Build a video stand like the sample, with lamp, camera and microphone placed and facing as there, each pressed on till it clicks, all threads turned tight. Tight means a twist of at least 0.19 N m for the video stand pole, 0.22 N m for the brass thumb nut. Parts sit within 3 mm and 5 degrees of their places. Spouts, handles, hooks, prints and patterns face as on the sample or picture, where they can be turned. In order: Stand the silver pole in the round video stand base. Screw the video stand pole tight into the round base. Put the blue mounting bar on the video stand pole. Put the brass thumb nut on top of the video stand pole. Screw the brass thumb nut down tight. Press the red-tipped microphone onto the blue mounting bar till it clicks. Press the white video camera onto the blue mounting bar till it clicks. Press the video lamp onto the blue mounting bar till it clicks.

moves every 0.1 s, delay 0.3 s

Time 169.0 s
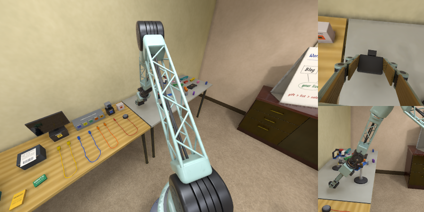C538 R448675502470578555582492557074e492507399

R525468493506488487500
R525470494506487487500
R524472496506487488500
R524475496506487488500
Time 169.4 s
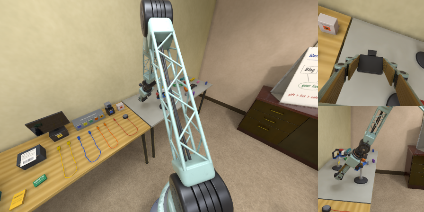C538 R458659499472578556570477567074e499492389

R525477497506488487500
R524479498506488488500
R523482498506488488500
R524482499507488488500
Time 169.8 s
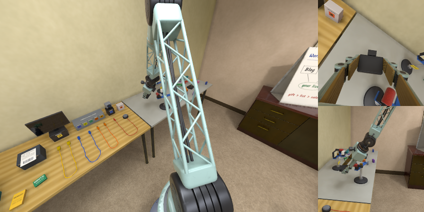C538 R470646496475577559547457577074e506483381

R524483499507487488500
R524485500506487488500
R524487501506488488500
R523488501506488488500
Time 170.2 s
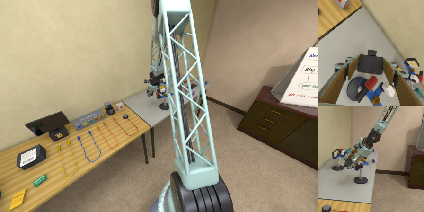C538 R480637495478575562523442578074e512477376

R524489502507488488500
R524490503507488488500
R523491503507488488500
R523493504506488488500
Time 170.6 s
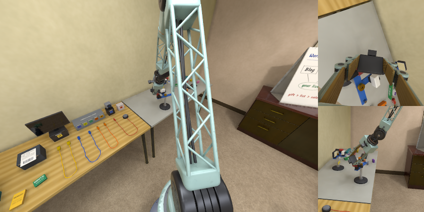C538 R489632495479574564500434575074e518474372

R523495504506488488500
R523496504506488488500
R522497504507488488500
R522498505507488488500
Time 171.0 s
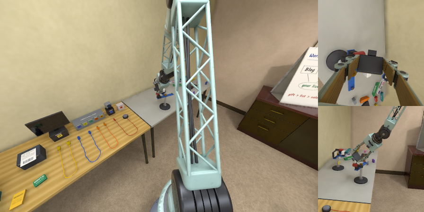C538 R500628496479570568470429564074e524472371

R521500506507488488500
R521501506506488488500
R521501506506488488500
R521502507507488488500
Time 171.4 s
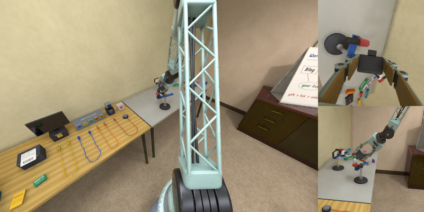C538 R510627498478567571446431549074e530472372

R519504507507488488500
R518505508507488488500
R518505508506488488500
R518505508506487489500
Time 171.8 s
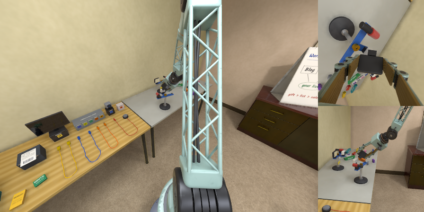C538 R519627501476565573427439530074e536475375

R517506508507487489500
R516508508507488488500
R515509508507488488500
R515508508507488488500
